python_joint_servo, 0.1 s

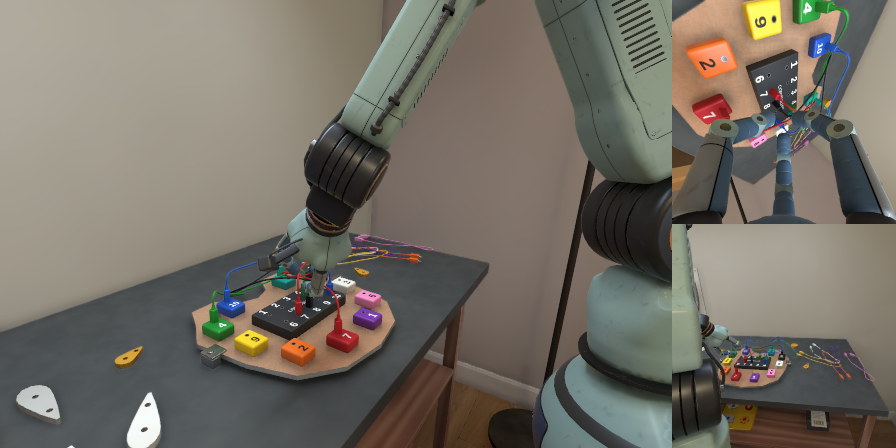R joints -35 11 131 -77 44 140, 393 106 895, 52 -38 -77, 57 -51 64, 23, tips 0 -20 147, 17 9 147, -17 9 147. Torso joints 189. Base. Camera 34 569 1143, 53 -80 -27, -83 -56 3
arm.servo_j([-0.611, 0.192, 2.292, -1.349, 0.774, 2.448])
arm.gripper.move(0.023)
arm.move_thumb(0.000, -0.020, 0.147)
arm.move_index(0.017, 0.009, 0.147)
arm.move_middle(-0.017, 0.009, 0.147)
torso.move(0.189)
base.move(0.000, 0.000, 0.000)

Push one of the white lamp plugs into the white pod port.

arm.servo_j([-0.550, 0.095, 2.269, -1.216, 0.739, 2.389])
arm.gripper.move(0.022)
arm.move_thumb(0.000, -0.019, 0.147)
arm.move_middle(-0.016, 0.009, 0.147)
